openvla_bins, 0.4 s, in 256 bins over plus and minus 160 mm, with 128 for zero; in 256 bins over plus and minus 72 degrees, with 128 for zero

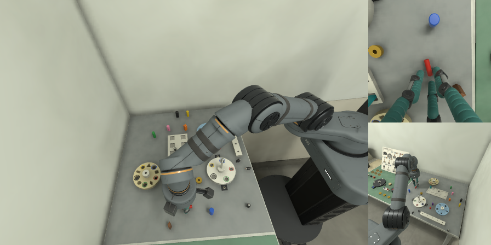R -6 310 644, 4 66 75, 58 59 -56, 26. Base. Camera 711, -9 -66 -74

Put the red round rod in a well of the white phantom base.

130 118 118 126 107 147 54 128 128 128
